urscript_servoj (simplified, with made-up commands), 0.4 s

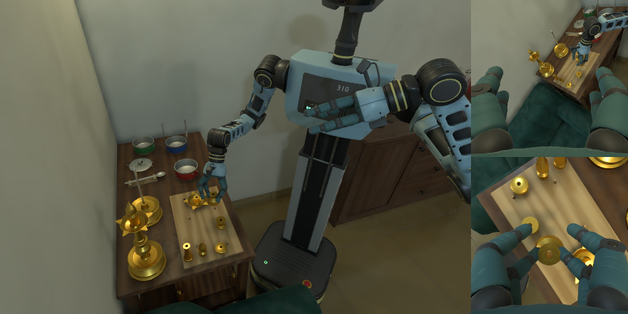R joints -23 19 9 128 28 -78 78, 396 -285 133, 45 14 -88, 29 -96 0, 42, tips 19 -29 131, 19 29 131, -19 17 133, -19 -18 133. L joints 66 40 -27 117 -79 82 -125, 425 49 571, 19 -83 -53, -91 6 -42, 112, tips 19 66 131, 19 -66 131, -19 -66 131, -19 66 131. Torso joints 813. Base. Camera 980 155 867, -69 -40 -60, -52 86 2
right: servoj([-0.4064, 0.3294, 0.1603, 2.2321, 0.4806, -1.3539, 1.3570])
right: rq_move(158)
right: set_thumb([0.019, -0.029, 0.131])
right: set_index([0.019, 0.029, 0.131])
right: set_middle([-0.019, 0.017, 0.133])
right: set_ring([-0.019, -0.018, 0.133])
left: servoj([1.1458, 0.6904, -0.4625, 2.0398, -1.3864, 1.4343, -2.1896])
left: rq_move(0)
left: set_thumb([0.019, 0.066, 0.131])
left: set_index([0.019, -0.066, 0.131])
left: set_middle([-0.019, -0.066, 0.131])
left: set_ring([-0.019, 0.066, 0.131])
set_torso([0.813])
set_base([0.000, 0.000, 0.0000])

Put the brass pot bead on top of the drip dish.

right: servoj([-0.4012, 0.3343, 0.1666, 2.2441, 0.4865, -1.3724, 1.3611])
right: rq_move(159)
right: set_index([0.019, 0.030, 0.131])
right: set_middle([-0.019, 0.005, 0.129])
right: set_ring([-0.019, -0.005, 0.129])
left: servoj([1.1449, 0.6916, -0.4613, 2.0421, -1.3858, 1.4342, -2.1888])
